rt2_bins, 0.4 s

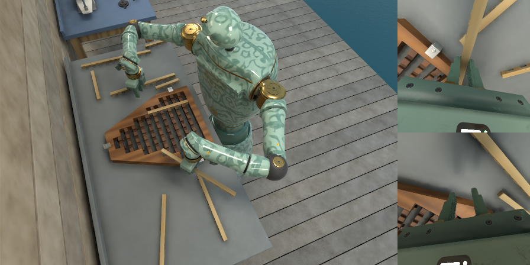R 417 -279 71, 0 0 -100, -83 -56 0, 32. L 484 215 82, 0 0 -100, 96 27 0, 15. Base. Camera 758 544 1080, -35 -38 -86, -75 66 1

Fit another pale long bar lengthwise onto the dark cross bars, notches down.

0 159 76 128 128 128 72 180 129 71 128 129 127 184 255 128 128 128
